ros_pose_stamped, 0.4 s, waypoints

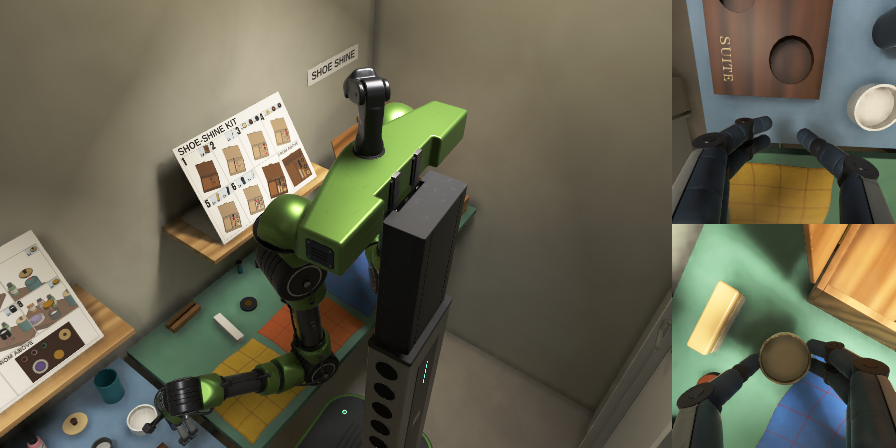R 372 -433 931, 13 -21 -97, -87 -49 -1, 47, tips 0 -32 145, 12 32 146, -12 32 146. L 276 476 941, 0 5 -100, 99 -12 -1, 27, tips 0 23 145, 12 -21 146, -12 -22 147. Base. Camera -427 843 2240, 41 -64 -66, -84 -54 0
right_pose: {position: {x: 0.3721, y: -0.4330, z: 0.9312}, orientation: {x: 0.857, y: -0.500, z: 0.108, w: 0.058}}
right_gripper: {position: 0.0469}
right_thumb: {thumb_x: 0.0000, thumb_y: -0.0321, thumb_z: 0.1447}
right_index: {index_x: 0.0115, index_y: 0.0320, index_z: 0.1462}
right_middle: {middle_x: -0.0115, middle_y: 0.0316, middle_z: 0.1462}
left_pose: {position: {x: 0.2758, y: 0.4763, z: 0.9410}, orientation: {x: -0.749, y: -0.662, z: -0.015, w: 0.017}}
left_gripper: {position: 0.0274}
left_thumb: {thumb_x: 0.0000, thumb_y: 0.0229, thumb_z: 0.1453}
left_index: {index_x: 0.0115, index_y: -0.0212, index_z: 0.1460}
left_middle: {middle_x: -0.0115, middle_y: -0.0219, middle_z: 0.1466}
base: {forward: 0.0000, left: 0.0000, turn_left: 0.000}

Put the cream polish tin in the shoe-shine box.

right_pose: {position: {x: 0.2693, y: -0.5605, z: 0.9586}, orientation: {x: 0.705, y: -0.701, z: 0.079, w: 0.079}}
right_gripper: {position: 0.0319}
right_thumb: {thumb_x: 0.0000, thumb_y: -0.0221, thumb_z: 0.1424}
right_index: {index_x: 0.0115, index_y: 0.0242, index_z: 0.1448}
right_middle: {middle_x: -0.0115, middle_y: 0.0229, middle_z: 0.1444}
left_gripper: {position: 0.0273}
left_thumb: {thumb_x: 0.0000, thumb_y: 0.0225, thumb_z: 0.1452}
left_index: {index_x: 0.0115, index_y: -0.0213, index_z: 0.1460}
left_middle: {middle_x: -0.0115, middle_y: -0.0212, middle_z: 0.1465}
